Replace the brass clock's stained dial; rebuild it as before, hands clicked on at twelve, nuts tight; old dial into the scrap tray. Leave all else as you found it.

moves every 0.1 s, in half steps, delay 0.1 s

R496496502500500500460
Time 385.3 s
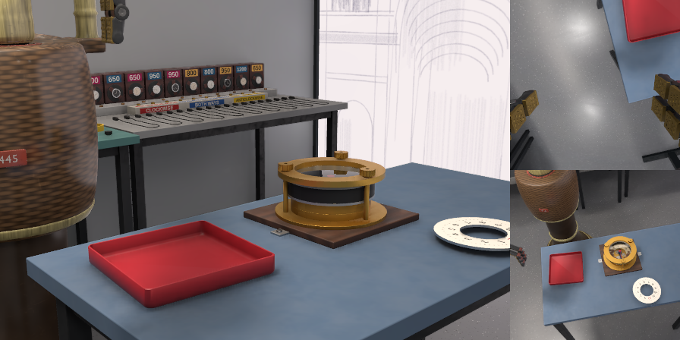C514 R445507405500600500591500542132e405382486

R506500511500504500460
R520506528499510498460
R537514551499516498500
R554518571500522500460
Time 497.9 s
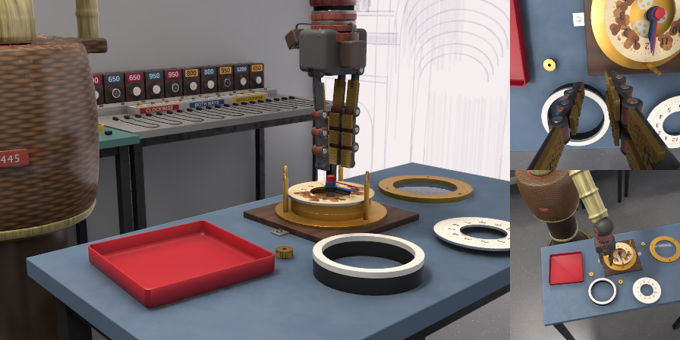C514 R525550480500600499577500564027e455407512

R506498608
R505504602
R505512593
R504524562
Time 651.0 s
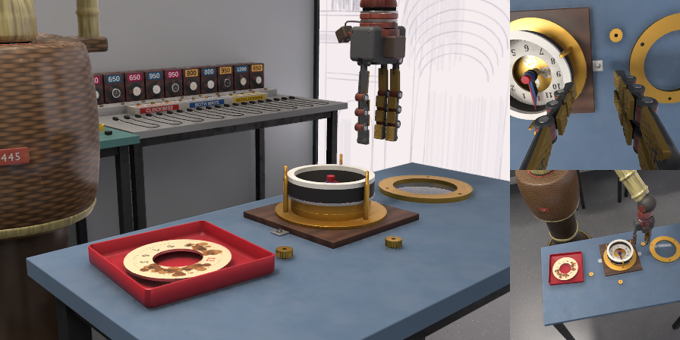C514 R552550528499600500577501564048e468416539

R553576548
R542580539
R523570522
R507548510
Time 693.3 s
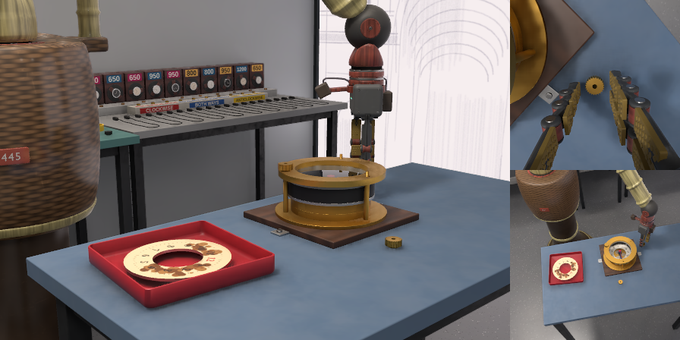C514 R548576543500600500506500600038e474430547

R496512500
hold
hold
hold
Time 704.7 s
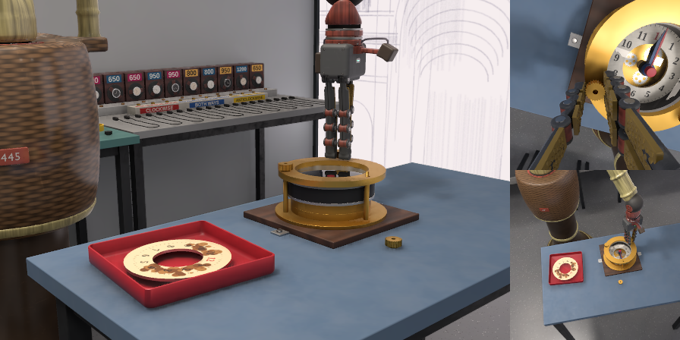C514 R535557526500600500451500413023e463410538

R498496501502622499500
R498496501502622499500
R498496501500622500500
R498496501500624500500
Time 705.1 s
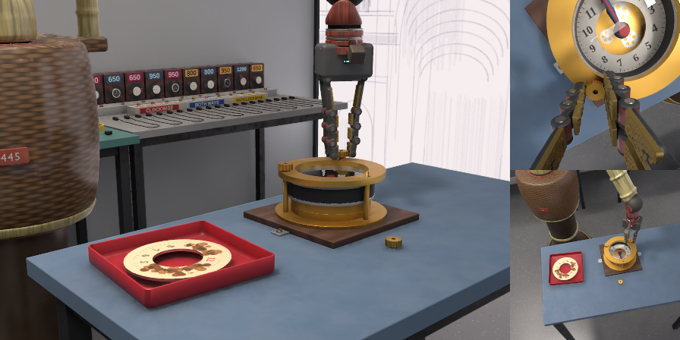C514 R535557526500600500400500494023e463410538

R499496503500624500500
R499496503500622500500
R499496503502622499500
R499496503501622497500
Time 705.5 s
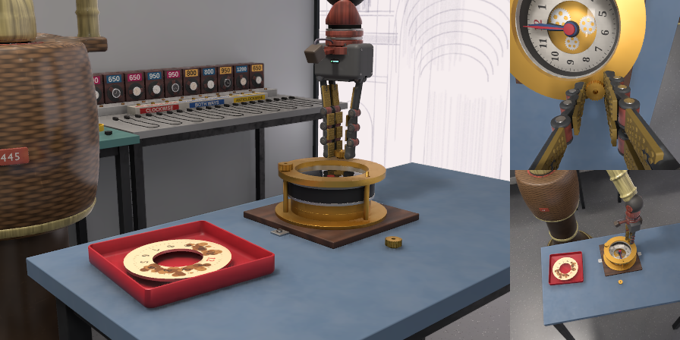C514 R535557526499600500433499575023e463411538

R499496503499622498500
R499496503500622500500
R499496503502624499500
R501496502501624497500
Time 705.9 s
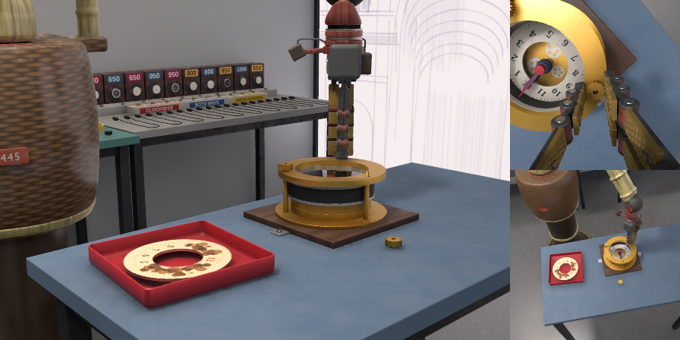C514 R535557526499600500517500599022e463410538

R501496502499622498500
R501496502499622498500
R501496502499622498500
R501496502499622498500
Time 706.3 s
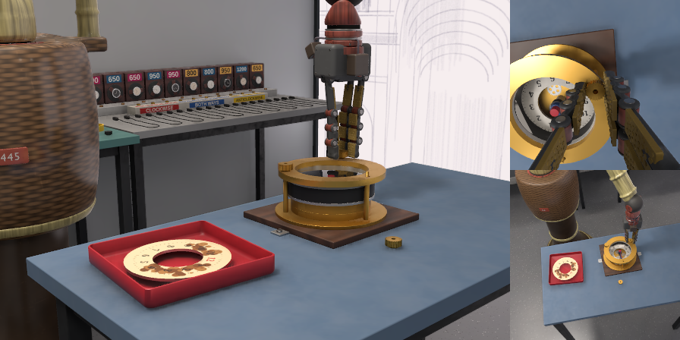C514 R535557526500600500588500548022e463410538

R500496500499622498500
R500496500499624498500
R500496500499624498500
R500496500499622498500
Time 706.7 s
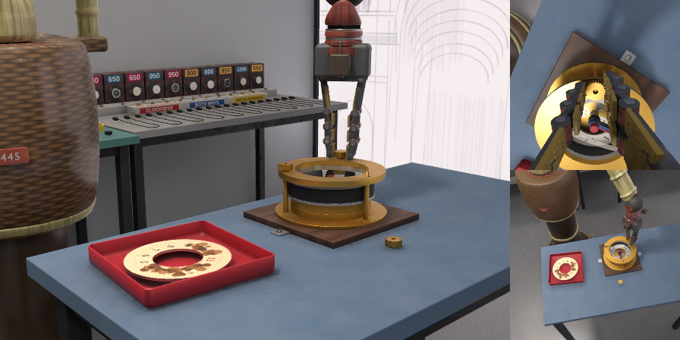C514 R535557526499600500592501461022e463410538

R500496500499622498500
R500496500499622498500
R500496500499614498510
R500496500499576498500
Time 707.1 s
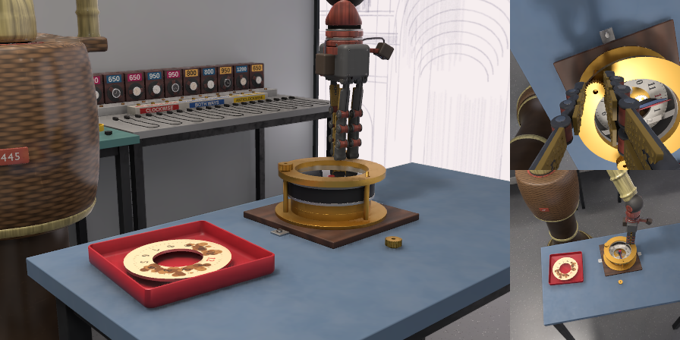C514 R535557526499600500529500404022e463411538

R500496500499532498500
hold
hold
hold
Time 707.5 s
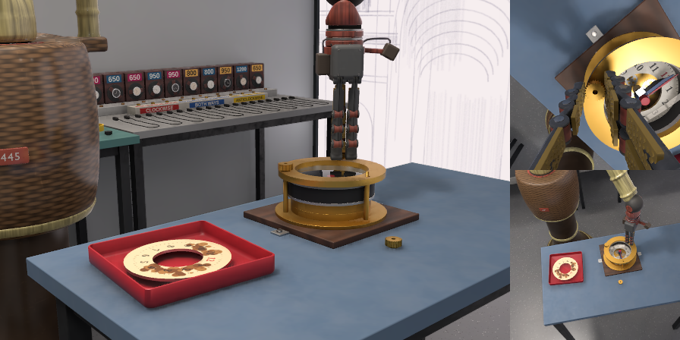C514 R535557526500600500505500400025e463411538

R494498501
R494496501
hold
hold
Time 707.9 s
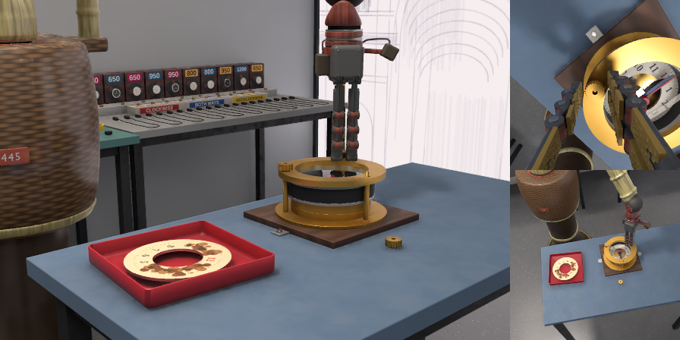C514 R535557526500600500505500400033e463410538

hold
R498496501500450500500
R498496501500400500500
R496496502500380500500
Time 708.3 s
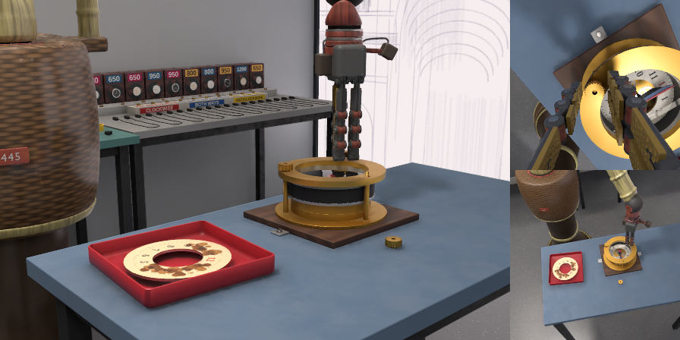C514 R535557526500600500529500404033e463410538

R496496502500378500500
R496496500500376500500
R497496499499376498500
R496496500499378498500
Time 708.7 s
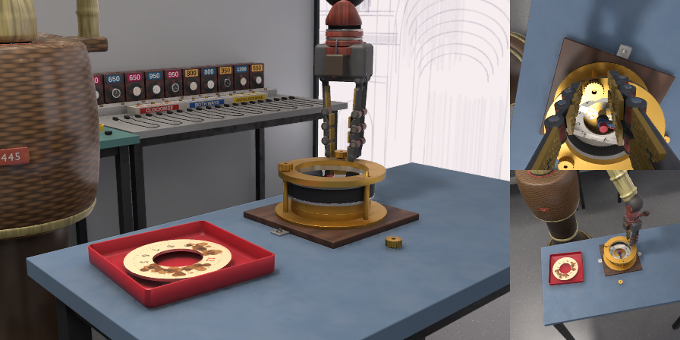C514 R535557526500600500593500463033e463410538

R496496502500378500500
R498496501500378500500
R498496501500378500500
R498496501500378500500
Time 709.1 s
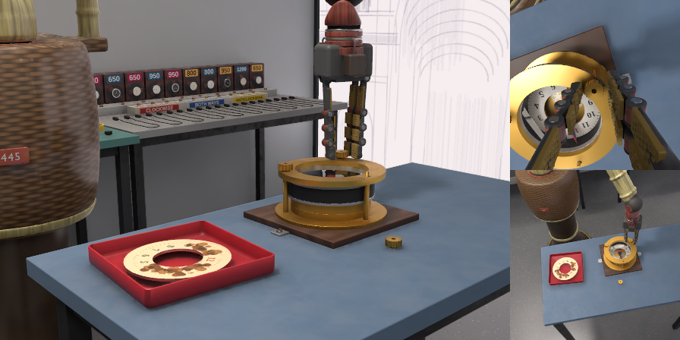C514 R535557526500600500587500549033e463410538

R496496502500376500500
R496496502499376498500
R496496500499378498500
R497496499500378500500
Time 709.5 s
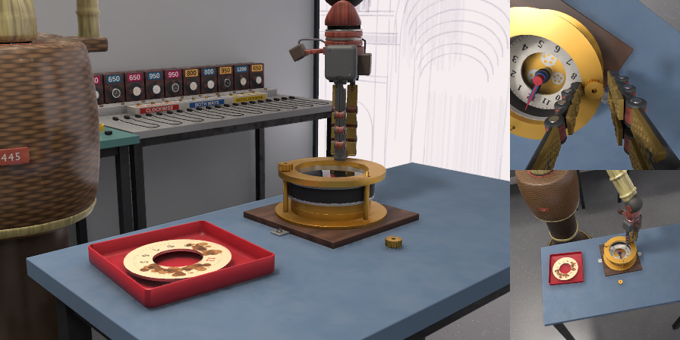C514 R535557526500600500515499599033e463410538

R498496501498376501500
R498496501500376500500
R496496502500378500500
R496496500500378500500
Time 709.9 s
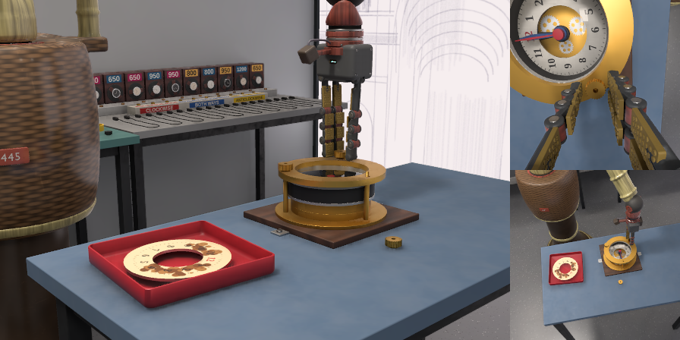C514 R535557526500600501441499580033e463411538

R496496502499378498500
R496496502499378498500
R496496502500376500500
R498496501500376500500
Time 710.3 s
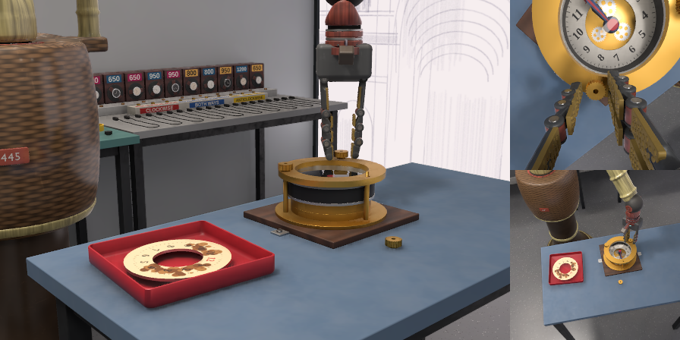C514 R535557526500600500400500493033e463410538

R498496501500378500482
R496496500500378500500
R496496500500386500500
R496496502500428500500
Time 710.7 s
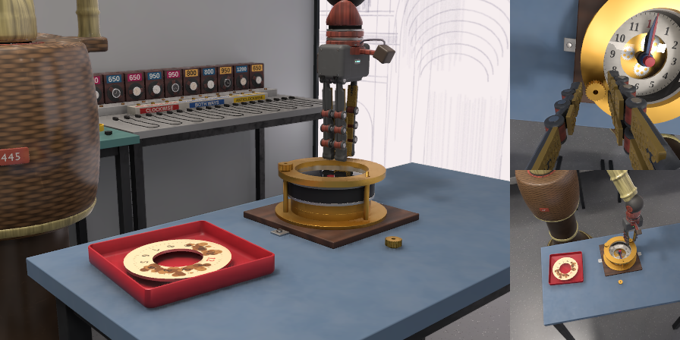C514 R535557526499600500435500424032e463411538

R496496502500472500500
hold
hold
hold
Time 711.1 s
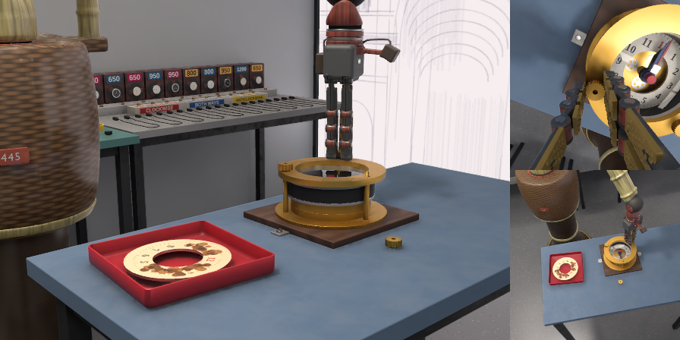C514 R535557526499600500463500407023e463411538

hold
R498496501499500498490
R498496501499508498500
R498496501500550500500
R498496501500596500500
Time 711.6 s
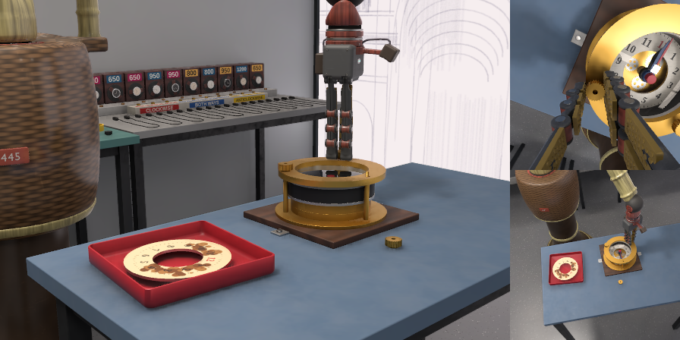C514 R535557526500600500461500408022e463411538

R498496501500618500500
R498496501500622500500
R498496501500622500500
R499496503500622500500
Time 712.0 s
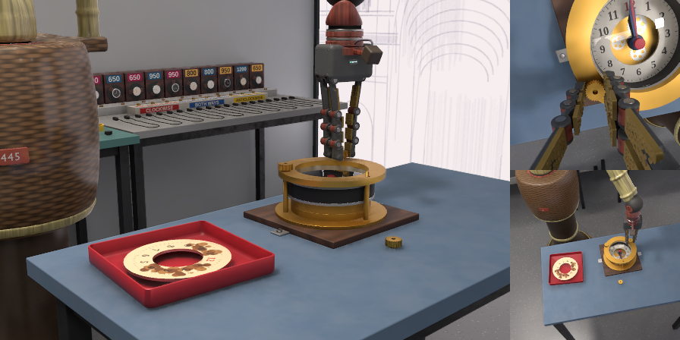C514 R535557526499600500412499452022e463411538

R499496503500622500500
R499496503500622500500
R499496503500622500500
R499496503500622500500
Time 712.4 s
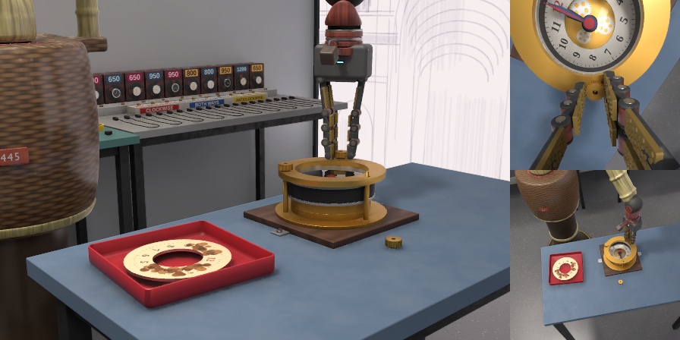C514 R535557526500600500413499548022e463411538

R499496503500624500500
R501496502500624500500
R501498502499622498500
R501498502499622498500
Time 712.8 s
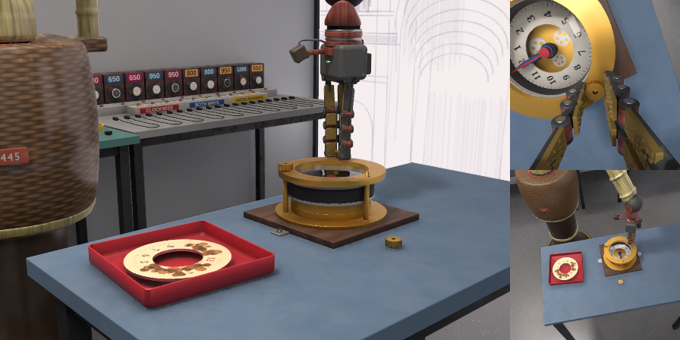C514 R535557526500600500484500599022e463411538

R501498502499622498500
R501498502499622498500
R501498502499622498500
R500498500499622498500
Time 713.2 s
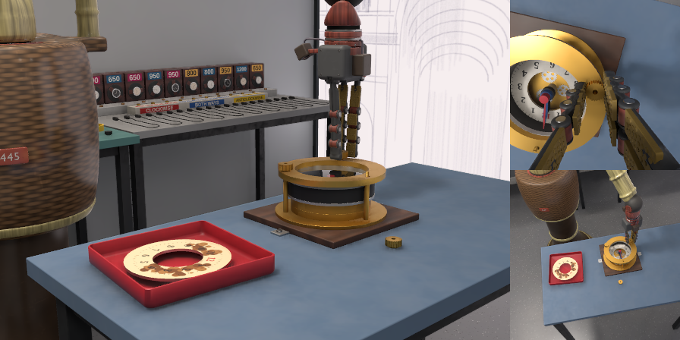C514 R535557526500600500567500575022e463411538

R500498500499622498500
R500498500500624500500
R500498500500624500500
R500498500500622500500
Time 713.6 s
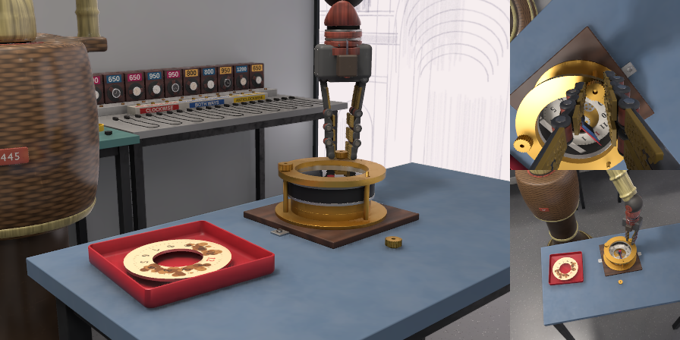C514 R535557526500600500600500494022e463411538

R500498500500622500500
R500498500500622500500
R498498501500622500500
R498498501500614500510
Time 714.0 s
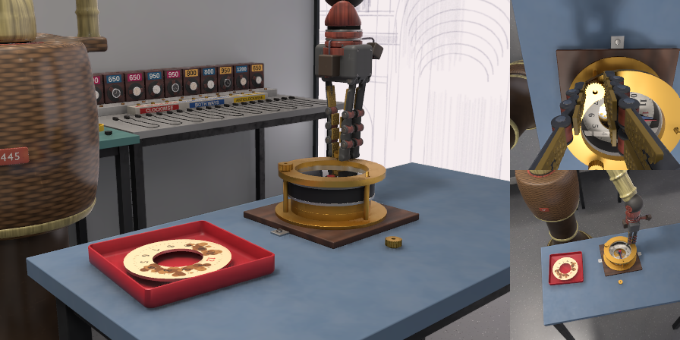C514 R535557526500600500558500419022e463411538

R498498501500576500500
R498498501500532500500
hold
hold
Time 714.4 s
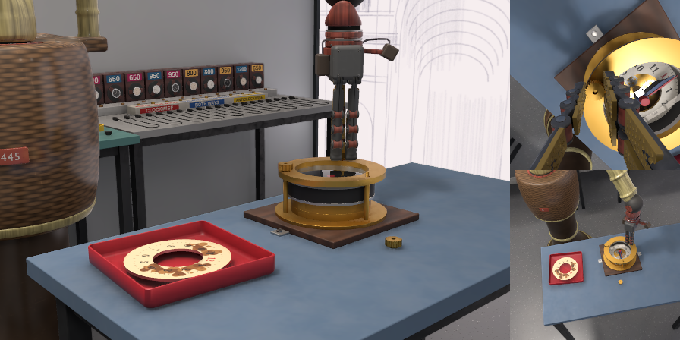C514 R535557526500600500506500400022e463411538

R496496500
hold
R496496500
hold
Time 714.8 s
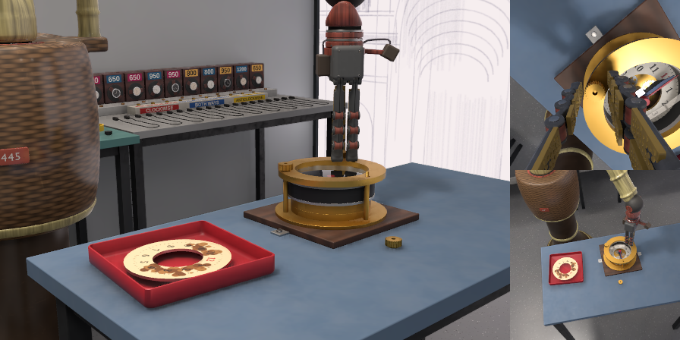C514 R535557526500600500505500400032e463411538

hold
R496496502500452500500
R496496502500402500500
R498496501500380500500
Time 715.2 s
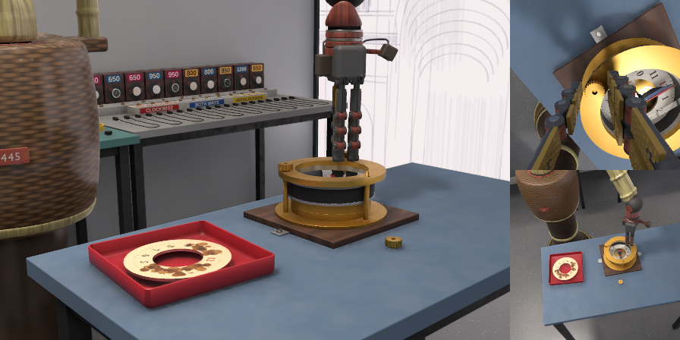C514 R535557526500600500518500402032e463411538

R498496501500380500500
R498496501499380498500
R496496502499380498500
R496496500500380500500
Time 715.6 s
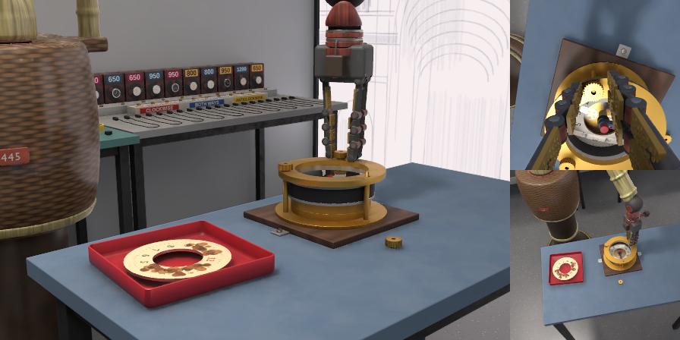C514 R535557526500600500592500461032e463411538

R496496500500380500500
R497496499500380500500
R498496501500380500500
R498496501500380500500
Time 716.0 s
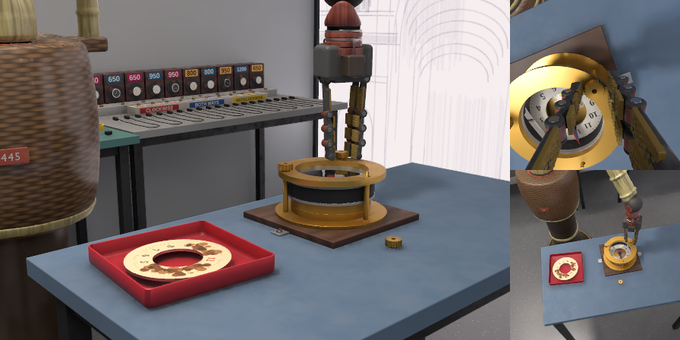C514 R535557526500600500589500546032e463410538

R496496502500380500500
R496496502500380500500
R496496502499378498500
R497496499499378498500
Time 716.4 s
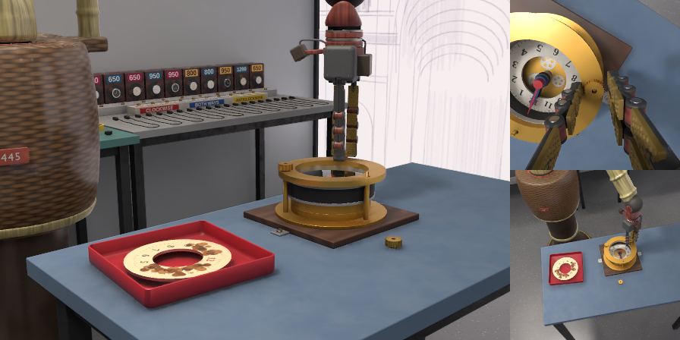C514 R535557526500600500521500598032e463411538

R497496499500380500500
R498496501500380500500
R496496502500380500500
R496496502500380500500
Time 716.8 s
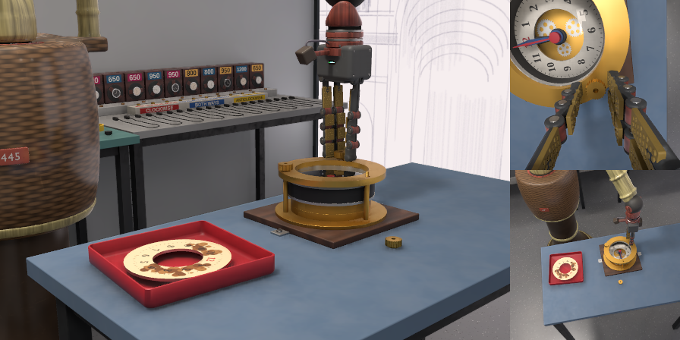C514 R535557526500600501438499578032e463411538

R496496502499380498500
R498496501499380498500
R496496500500380500482
R498496501500380500500
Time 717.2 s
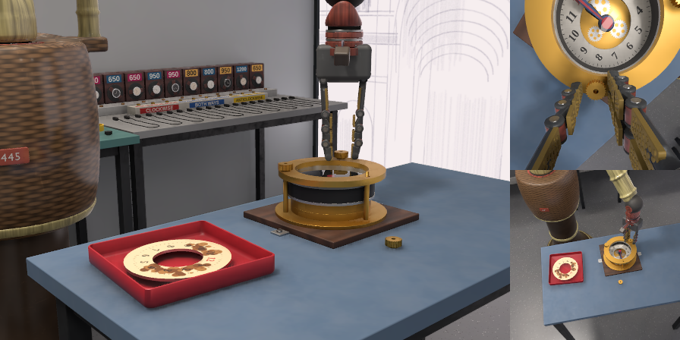C514 R535557526500600500400500502032e463411538

R496498502500388500500
R496496502499428498500
R496496502499472498500
hold
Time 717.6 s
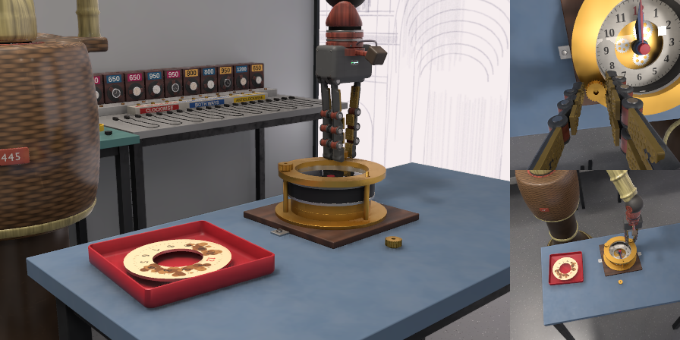C514 R535557526500600500419500441024e463411538

hold
hold
hold
R498496501500550500500
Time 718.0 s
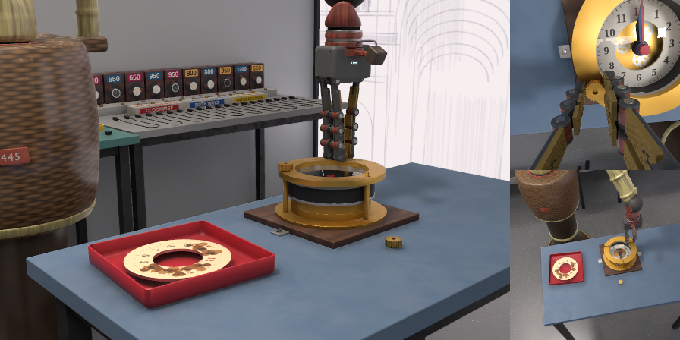C514 R535558526500600500419500441022e463411538

R498496501500598500500
R498496501500620500500
R498496501500622500500
R498496501500622500500
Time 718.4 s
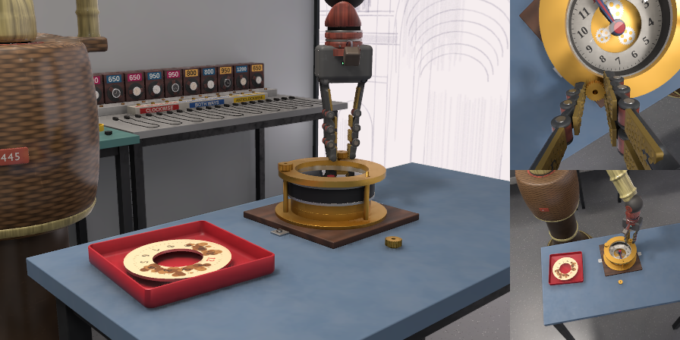C514 R535558526500600500400500504022e463411538

R498496501502622499500
R498496501502620499500
R498496501500620500500
R499496503502622499500
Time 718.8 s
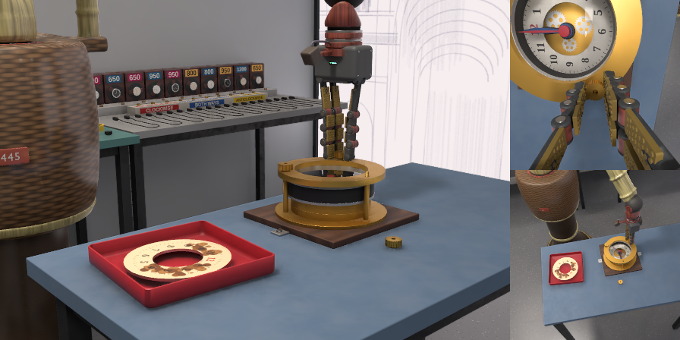C514 R535558526500600500439500579022e463411538

R499496503502622499500
R499496503502622499490
R499496503502622499500
R499496503502622499500
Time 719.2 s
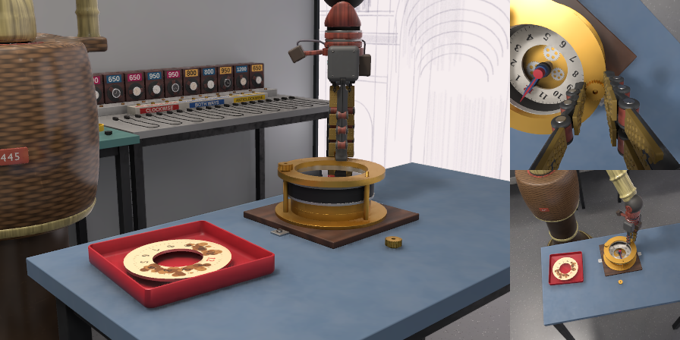C514 R535558526500600500523500597022e463411538

R500496500502622499500
R500496500501622497500
R500496500499622498500
R501496502500622500500
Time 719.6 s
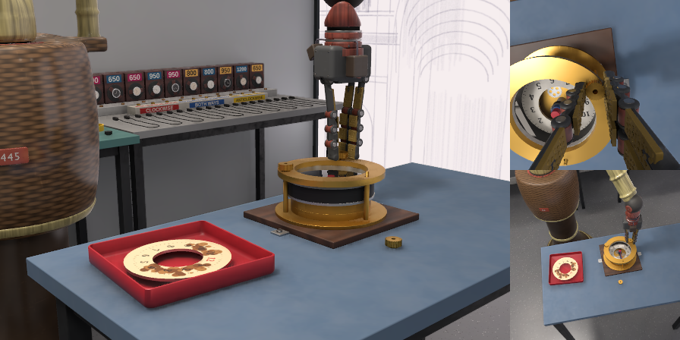C514 R535558526500600500590500544022e463411538

R501496502500622500500
R500496500499622498500
R500496500499622498500
R500496500499622498500
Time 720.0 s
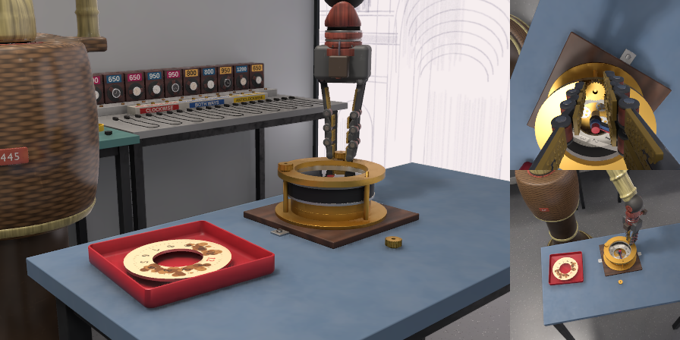C514 R535558526500600500591500459022e463411538

R500496500499614498500
R500496500499574498500
hold
R500496500500506500500
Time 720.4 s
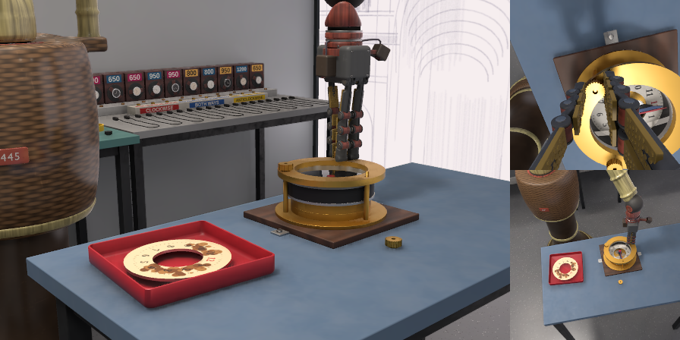C514 R535558526500600500548500412022e463411538

hold
hold
R500496500499500498512
hold
hold
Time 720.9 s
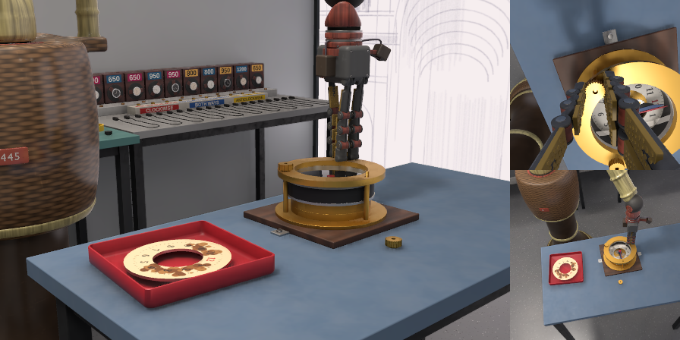C514 R535558526500600499547500412022e463411538

hold
hold
hold
hold
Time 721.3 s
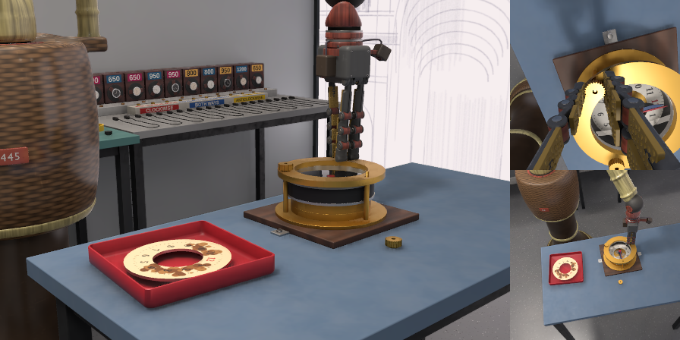C514 R535558526499600500547500412030e463411538

hold
hold
hold
hold
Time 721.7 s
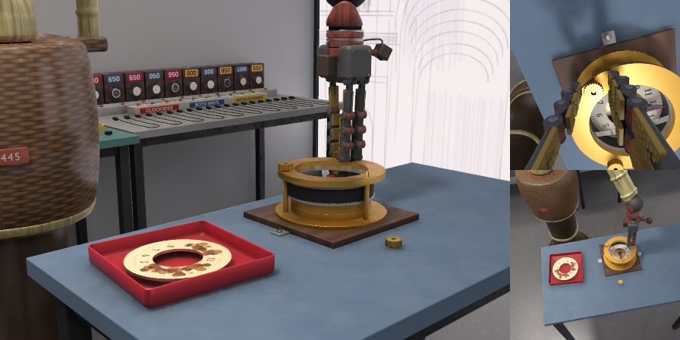C514 R536557526500600499547500412034e463411538

R494498501
hold
hold
R496492500
R496486500
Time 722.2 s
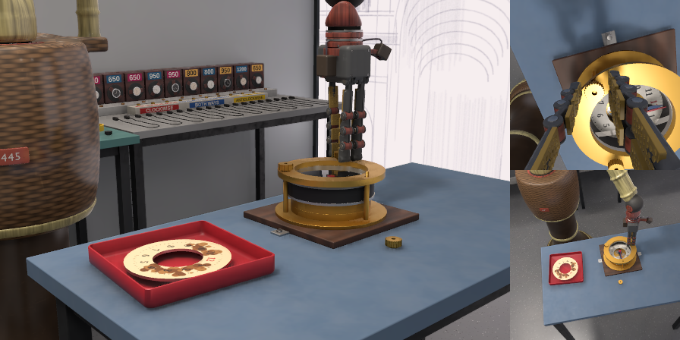C514 R535557526500600499547499412034e463411538

R498480501500500500500
R499474498500496500503
R504468478500468500500
R508464452500438500500
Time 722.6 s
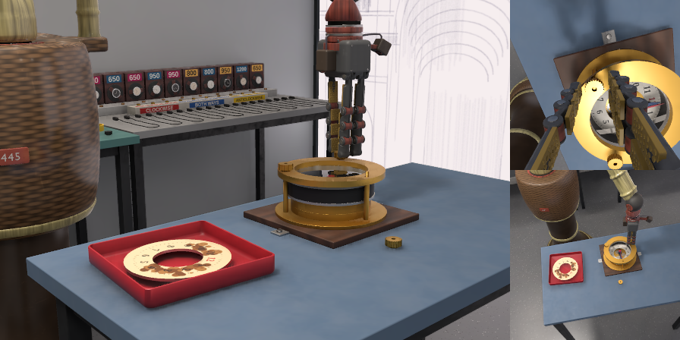C514 R535555526500600499548500412034e462409538

R517476422500416500500
R521488400500408500500
R522498390500404500500
R524496389500404500500
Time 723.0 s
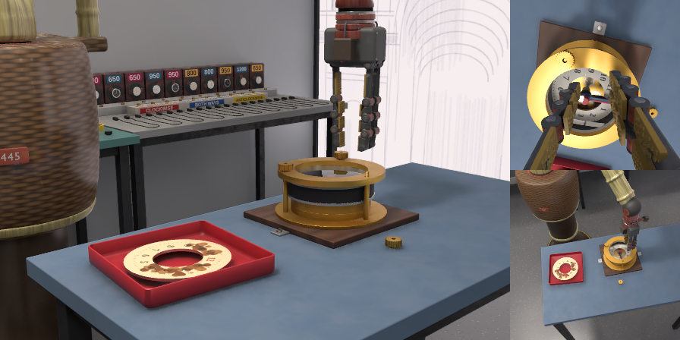C514 R539550511500600500587500450037e462410530

R523496392500402500500
R524498394499402498500
R520518403497398499500
R516542416497396499500
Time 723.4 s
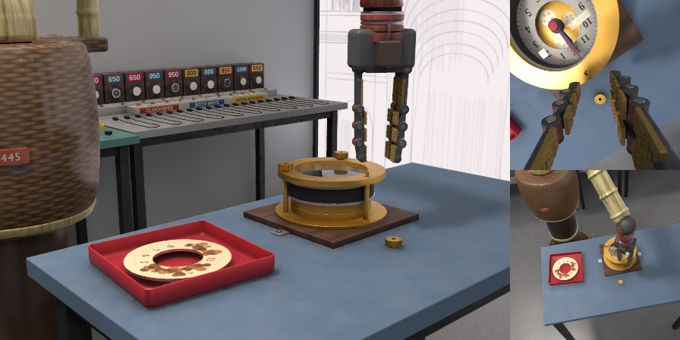C514 R545551487500600501598500519037e464418518

R511570444499398498500
R505586468499406498500
R501578488497428499500
R498552496496454497500
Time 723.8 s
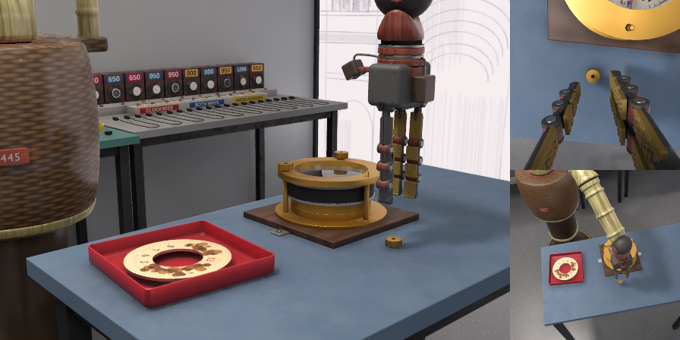C514 R548564474499600501560499580037e468434509

R498522501498478496500
R495504503
hold
R496496502500500500500
